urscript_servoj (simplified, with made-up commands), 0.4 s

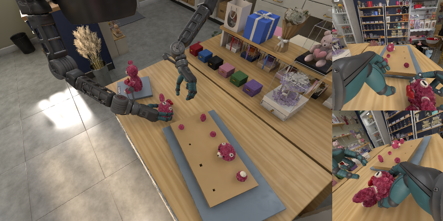R joints 16 4 -56 73 71 -32 2, 364 211 37, -45 68 -58, 83 55 1, 75, tips 16 6 125, 25 95 125, 6 97 125, -10 43 55. L joints -47 66 -14 132 -38 -50 138, 340 314 99, 46 -32 -83, -76 -63 -18, 51, tips 15 -14 124, 23 -80 125, 6 -79 125, -10 -40 66. Torso joints 438. Base. Camera 929 211 729, -63 1 -78, 13 99 -9
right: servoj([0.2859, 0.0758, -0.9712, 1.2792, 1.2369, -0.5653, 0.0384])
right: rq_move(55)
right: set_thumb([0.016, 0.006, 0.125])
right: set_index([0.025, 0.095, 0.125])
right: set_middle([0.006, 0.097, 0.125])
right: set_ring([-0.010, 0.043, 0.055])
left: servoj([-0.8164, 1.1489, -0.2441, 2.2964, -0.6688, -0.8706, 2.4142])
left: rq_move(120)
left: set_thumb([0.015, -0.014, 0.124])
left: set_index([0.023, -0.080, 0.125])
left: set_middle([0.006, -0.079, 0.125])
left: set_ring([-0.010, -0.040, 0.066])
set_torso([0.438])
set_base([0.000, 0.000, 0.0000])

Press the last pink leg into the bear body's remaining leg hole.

right: servoj([0.2816, 0.0775, -0.9718, 1.2755, 1.2433, -0.5602, 0.0219])
right: rq_move(95)
right: set_thumb([0.015, 0.059, 0.110])
right: set_index([0.022, 0.062, 0.123])
right: set_middle([0.006, 0.067, 0.121])
right: set_ring([-0.010, 0.043, 0.056])
left: servoj([-0.4271, 1.3191, -0.3315, 2.2353, -0.1978, -0.8509, 1.9585])
left: rq_move(119)
left: set_middle([0.007, -0.079, 0.125])
left: set_ring([-0.010, -0.040, 0.067])
set_base([0.000, 0.000, 0.0001])
